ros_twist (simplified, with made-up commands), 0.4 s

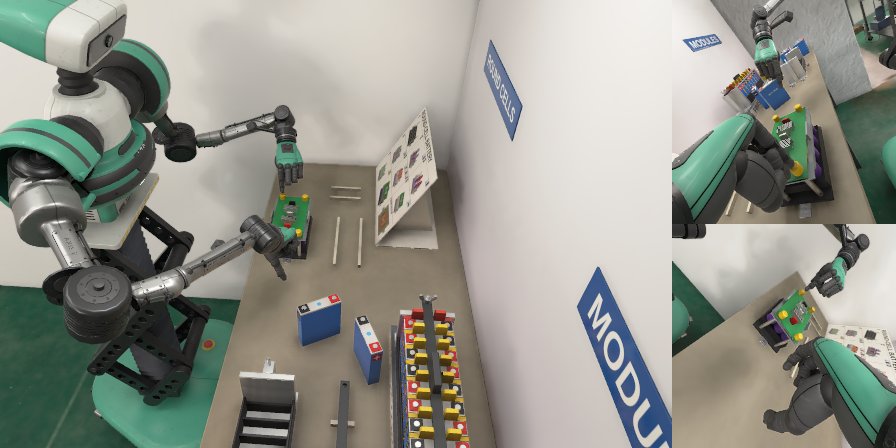R 428 -83 932, 25 3 -97, -12 99 0, 39, tips 15 9 124, 15 84 126, 6 44 74, -10 40 66, -22 39 60. L 381 242 917, -1 -34 -94, -25 91 -33, 0, tips 21 -44 80, 18 -46 124, 6 -44 74, -10 -41 66, -22 -39 60. Base. Camera 594 -916 1785, -4 76 -65, 100 6 1

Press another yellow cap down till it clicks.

right_twist: {linear: {x: 0.000, y: 0.000, z: 0.000}, angular: {x: 0.00, y: 0.00, z: 0.00}}
right_gripper: {position: 0.040}
right_thumb: {thumb_x: 0.000, thumb_y: 0.000, thumb_z: 0.000}
right_index: {index_x: 0.000, index_y: 0.000, index_z: 0.000}
right_middle: {middle_x: 0.000, middle_y: 0.000, middle_z: 0.000}
right_ring: {ring_x: 0.000, ring_y: 0.000, ring_z: 0.000}
right_little: {little_x: 0.000, little_y: 0.000, little_z: 0.000}
left_twist: {linear: {x: -0.003, y: 0.009, z: -0.035}, angular: {x: 0.00, y: 0.00, z: 0.00}}
left_gripper: {position: 0.000}
left_thumb: {thumb_x: 0.000, thumb_y: 0.000, thumb_z: 0.000}
left_index: {index_x: 0.000, index_y: 0.000, index_z: 0.000}
left_middle: {middle_x: 0.000, middle_y: 0.000, middle_z: 0.000}
left_ring: {ring_x: 0.000, ring_y: 0.000, ring_z: 0.000}
left_little: {little_x: 0.000, little_y: 0.000, little_z: 0.000}
cmd_vel: {linear: {x: 0.000, y: 0.000}, angular: {z: 0.000}}
